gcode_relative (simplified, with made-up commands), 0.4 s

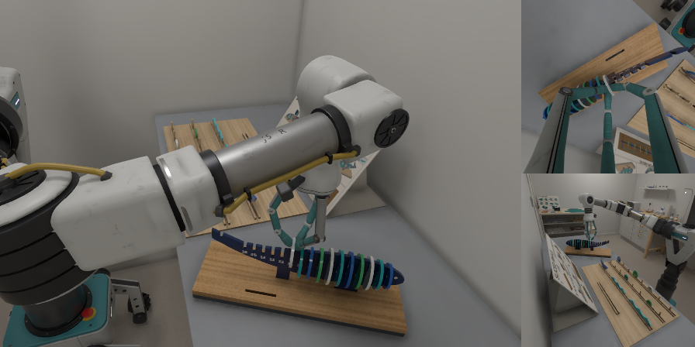R 601 -423 983, -4 3 -100, -5 100 3, 1, tips 0 -5 198, 9 5 199, -4 2 199. Base. Camera 386 -779 1429, 29 76 -59, 95 -32 5

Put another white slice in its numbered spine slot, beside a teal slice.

G91 G1 X1.0 Y0.5 Z-2.5 A0.5 B-0.1 C0.0 S4.2
